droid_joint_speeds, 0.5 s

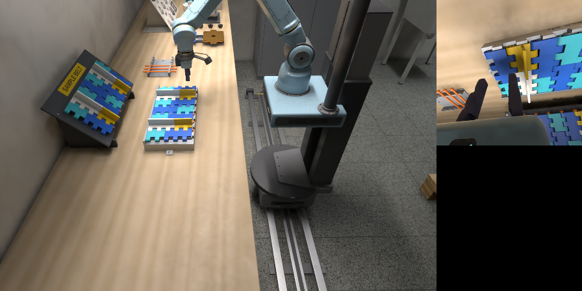R joints 1 31 19 105 -27 54 9, 540 111 120, 0 0 -100, -2 100 0, 39. Torso joints 484. Base. Camera 407 1194 738, 1 -73 -68, -100 0 -1

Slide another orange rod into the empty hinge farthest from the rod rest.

[0.48, 0.14, -0.04, -0.27, -0.05, 0.16, -0.60, 0.46, 0.000, 0.000, 0.000, 0.000]
